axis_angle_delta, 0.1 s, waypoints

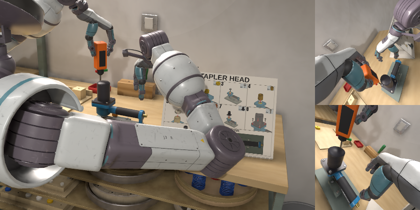R 738 -65 164, 2 5 -100, 79 61 5, 75, tips 21 10 154, 34 105 155, 9 106 155. L 684 95 308, -1 0 -100, -91 42 1, 35, tips 22 -30 153, 32 -85 155, 8 -87 154. Base. Camera -325 -712 594, 82 44 -37, 49 -87 6

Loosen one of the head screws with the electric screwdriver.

right position: 0.0 -0.1 0.0; rotation: -0.09 -0.97 -0.22 0.2; gripper: 7.4; thumb: 0.0 0.1 0.0; index: 0.0 0.0 0.0; middle: 0.0 0.1 0.0
left position: 0.0 0.2 -0.2; rotation: 0.07 -0.15 0.99 0.6; gripper: 2.2; thumb: 0.4 -4.2 -1.7; index: -0.2 2.5 -0.8; middle: -0.1 2.1 -0.8
base: 0.0 0.0 0.0
